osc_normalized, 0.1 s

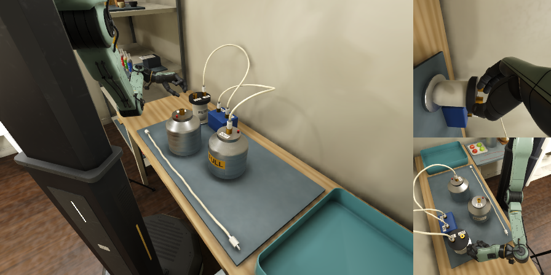R 634 6 194, -27 -79 -55, 86 -45 23, 36, tips 19 29 149, 30 84 150, 8 84 149, -13 48 80. Base. Camera -400 -474 712, 76 24 -61, 29 -96 -2

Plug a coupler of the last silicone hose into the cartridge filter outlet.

[-0.075, 0.051, -0.049, 0.105, -0.052, 0.004, 0.38, 0.000, 0.000, 0.000, 0.000, 0.000, 0.000, 0.000, 0.000, 0.000, 0.000, 0.000, 0.000, 0.000, 0.000, 0.000]
